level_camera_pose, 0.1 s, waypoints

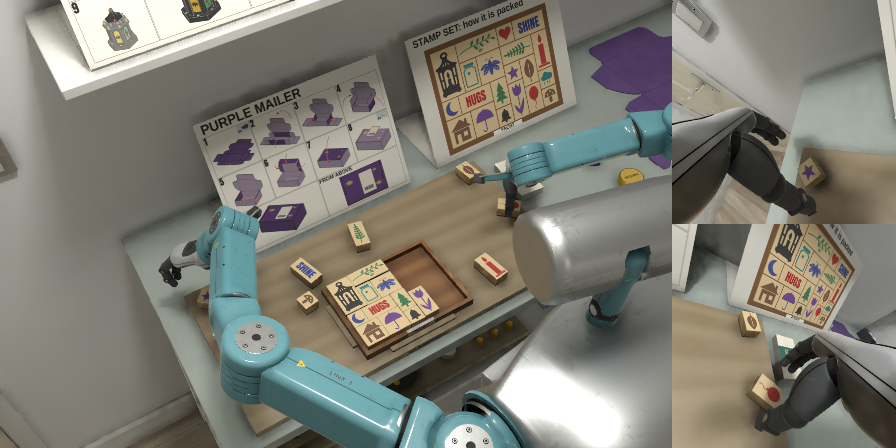R 312 1109 1018, 0 100 0, 23 0 97, 72, tips 15 3 125, 21 90 125, 4 90 125. L -312 1088 802, 0 100 0, 97 0 -25, 87, tips 15 4 124, 21 -98 125, 4 -98 125. Base. Camera 1182, -4 76 65, 100 5 0
R578777504500600500523500597072t500500500i500500500m500500500 L422772450500600500597500475087t500500500i500500500m500500500 B500500500

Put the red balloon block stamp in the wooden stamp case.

R578780504500600500523500597043t500513500i500486500m500485500 L422772450500600500597500475086 B500501500
